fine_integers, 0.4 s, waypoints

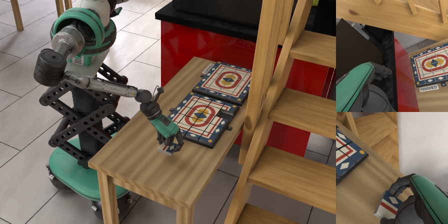R 461 -465 64, -3 0 -100, 95 -31 -3, 51, tips 15 13 124, 24 79 125, 6 79 125, -10 40 59, -21 40 53. L 478 275 382, 0 0 -100, -100 0 0, 96, tips 15 12 123, 21 -106 124, 4 -106 125, -13 -107 122, -28 -104 102. Camera 624 -1619 1081, -12 79 -60, 99 15 1
46139,-46533,6412,-25332,-18309,334,5102,1461,1306,12431,2352,7918,12540,610,7897,12533,-953,4014,5864,-2121,3973,5334,47837,27522,38223,22202,-22206,1,9600,1508,1203,12307,2107,-10567,12423,401,-10621,12530,-1250,-10691,12154,-2810,-10438,10221

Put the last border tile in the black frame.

53644,-36197,6433,-25241,-18094,406,3567,1645,4139,11936,2284,6615,12367,638,6501,12244,-1052,4278,5629,-2121,4073,5134,47835,27518,38222,22199,-22202,4,9600,1508,1203,12307,2107,-10567,12423,402,-10621,12530,-1250,-10690,12154,-2810,-10438,10222
